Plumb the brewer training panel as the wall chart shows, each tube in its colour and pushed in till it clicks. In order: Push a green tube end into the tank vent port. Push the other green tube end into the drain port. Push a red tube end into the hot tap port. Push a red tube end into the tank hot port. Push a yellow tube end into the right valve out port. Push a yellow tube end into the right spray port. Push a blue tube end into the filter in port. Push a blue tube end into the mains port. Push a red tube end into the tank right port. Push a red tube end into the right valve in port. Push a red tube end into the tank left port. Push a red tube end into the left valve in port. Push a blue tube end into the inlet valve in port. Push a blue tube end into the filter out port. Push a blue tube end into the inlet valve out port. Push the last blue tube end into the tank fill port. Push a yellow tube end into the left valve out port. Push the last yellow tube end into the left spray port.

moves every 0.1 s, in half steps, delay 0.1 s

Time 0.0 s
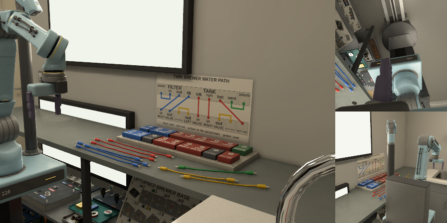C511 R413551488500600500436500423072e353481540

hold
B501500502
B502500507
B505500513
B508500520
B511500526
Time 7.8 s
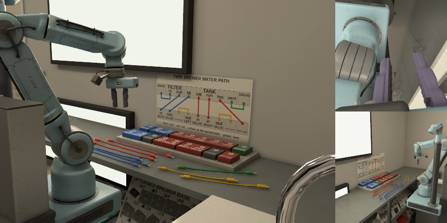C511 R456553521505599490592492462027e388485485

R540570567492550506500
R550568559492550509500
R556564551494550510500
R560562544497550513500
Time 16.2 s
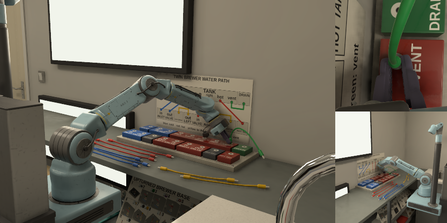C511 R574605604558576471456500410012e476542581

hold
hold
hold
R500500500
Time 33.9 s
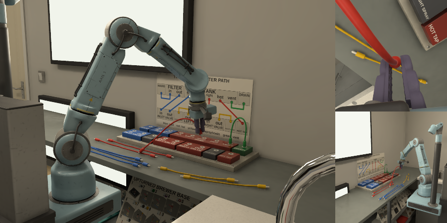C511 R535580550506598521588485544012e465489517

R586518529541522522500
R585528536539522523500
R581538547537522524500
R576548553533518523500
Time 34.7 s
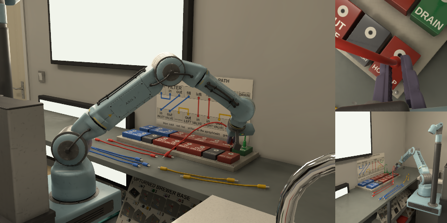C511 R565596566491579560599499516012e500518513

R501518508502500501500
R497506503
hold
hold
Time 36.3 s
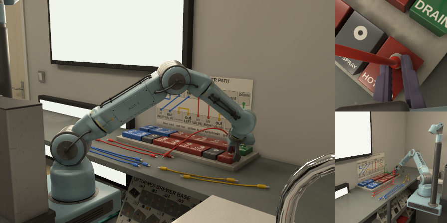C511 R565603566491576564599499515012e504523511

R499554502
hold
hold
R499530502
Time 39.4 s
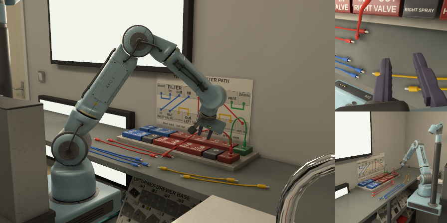C511 R527582554486584552584538461028e469491513

R410488515481544531500
R409492522479546530500
R410498531479544530500
R409508541481544528500
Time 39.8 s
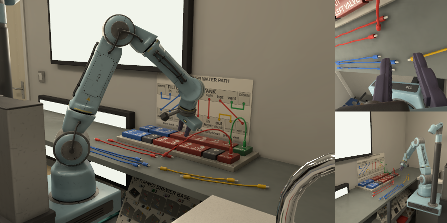C511 R507580558483588544555546430028e454485517

R414518550481544526500
R424530561479544524500
R445542566483538520500
R469548563487530515500
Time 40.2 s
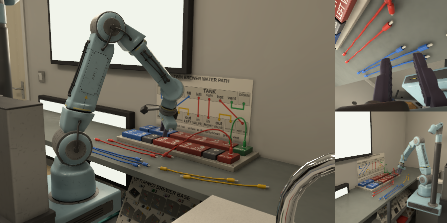C511 R491586571481591538522541412028e449484523

R495542546491520511500
R509530526495512506500
R509514511
hold
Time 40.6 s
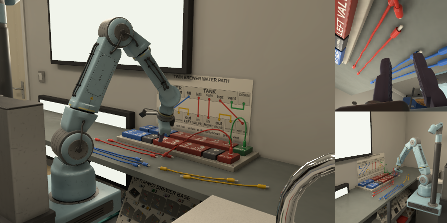C511 R491593578480591535510538408028e454487529

R500500500
hold
R499506502
R498520506496500499500
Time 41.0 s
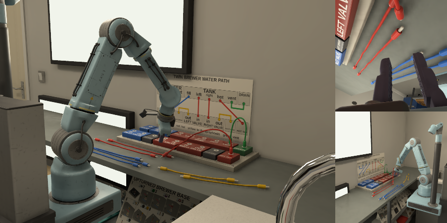C511 R491593578480591535510538408028e454487530

R498538511492502501500
R500550516487502500500
R507554517486502498500
R514554517489502498500
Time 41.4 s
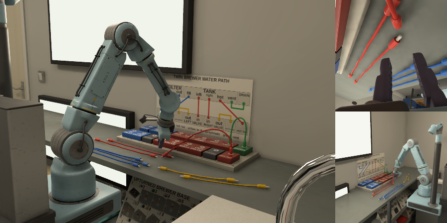C511 R492603581481594528509530405028e459492537

R519552514493502499500
R521542513
R518530510
R513520506
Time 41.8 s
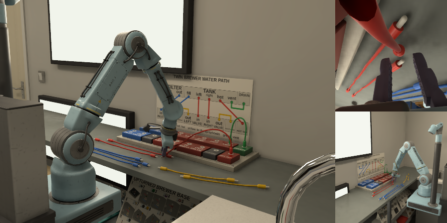C511 R496612584481595525509527404028e466498544

R510510504500500500473
hold
hold
hold
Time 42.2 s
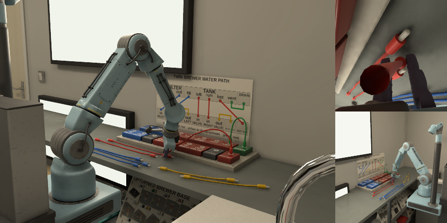C511 R497614584481595525509527404013e467499544

hold
hold
R502494501
R506476502
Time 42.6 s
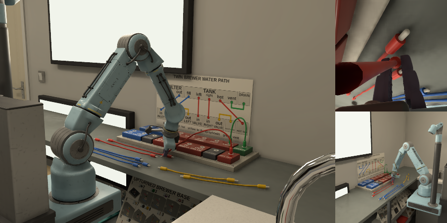C511 R497613584481595525509527404012e467499544

R515454507497504497500
R532434517491510492500
R553422527486514485500
R568426535483516480500
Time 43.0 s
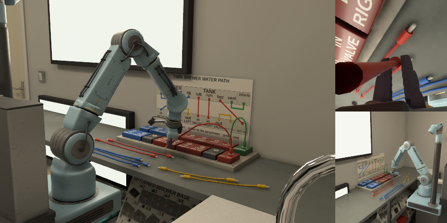C511 R504600588488597520504520402012e459495545

R578434538483518474500
R587444543483520467500
R588456545485520463500
R590468546486518459500
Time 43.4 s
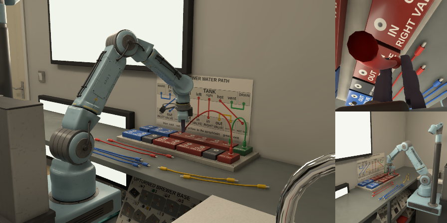C511 R522587596513599507493508401012e455498555

R590482546485516456500
R593492546487516454500
R591506547488516455500
R594520547488514458500
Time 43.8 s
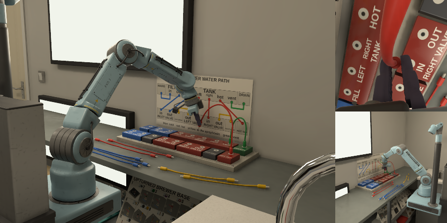C511 R542584606544590493482502402012e454510571

R590536546489514464500
R576552537492512472500
R556556527494508482500
R532546512498506490500
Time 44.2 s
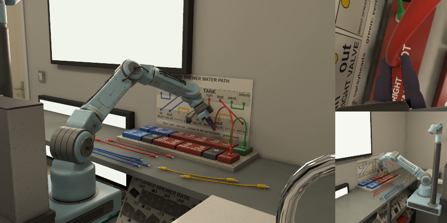C511 R558593615560578483473500404012e459530585

R516536503
R503518500498500499500
hold
R500502500500500500500
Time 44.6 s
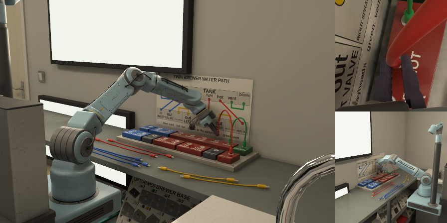C511 R560598615562577482472500404012e460534587

hold
R500504500
R498508499500500503500
R497512497
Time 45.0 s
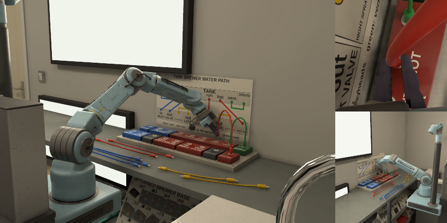C511 R560599615561577482472500404012e460535587

R500512497502500501500
R500512500
R500514500
R500516500
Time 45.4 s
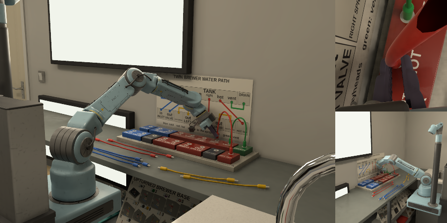C511 R560601615561578483472500404012e461535587

R500520500
R500528500
R500534500
R500544500
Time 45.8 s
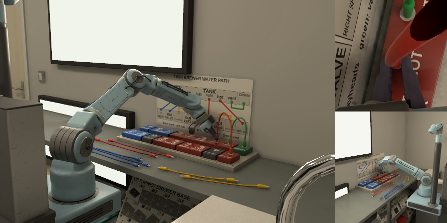C511 R560604615562577483472501404012e460537588

R500548500
R500556500
hold
R500548500
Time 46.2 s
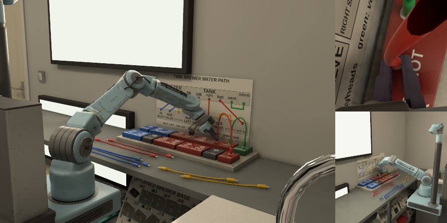C511 R560604615564575482473501404012e460538589

R500530500
R500514500
R500504500
R500498500
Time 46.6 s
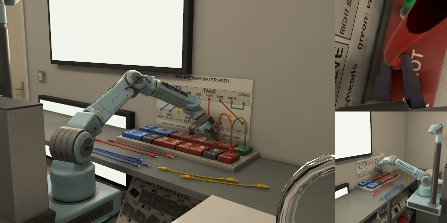C511 R560604615562577482472500404012e460537588

hold
hold
R498498499500500503518
hold
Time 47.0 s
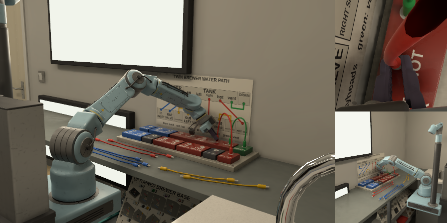C511 R560604615561578482472500404014e461537588

R498498499500500500500
hold
R493494499500500500497
R477480499
